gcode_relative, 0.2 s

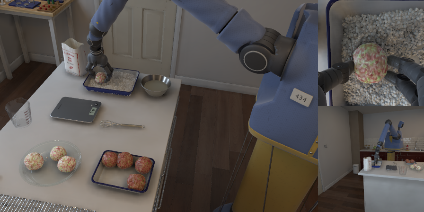R 53 -1074 947, -17 -8 -98, -37 93 -1, 51, tips 0 -37 176, 15 37 178, -15 36 178. Base. Camera 1088 -60 1890, -67 -40 -62, -55 83 6

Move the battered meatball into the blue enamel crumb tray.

G91 G1 X-3.2 Y-1.3 Z0.1 A2.4 B-5.7 C-4.5 S36.1
